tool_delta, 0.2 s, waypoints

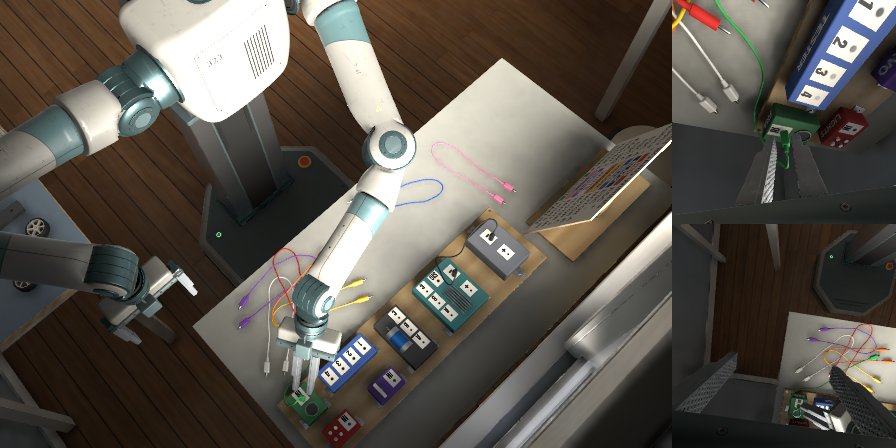R -429 1236 342, 0 100 0, 73 0 68, 128. L -185 1503 244, -17 81 -56, 95 0 -30, 22. Base. Camera 1589, -7 92 39, 100 7 0

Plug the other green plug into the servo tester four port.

R500500500 L513507438498502498500 B500500500
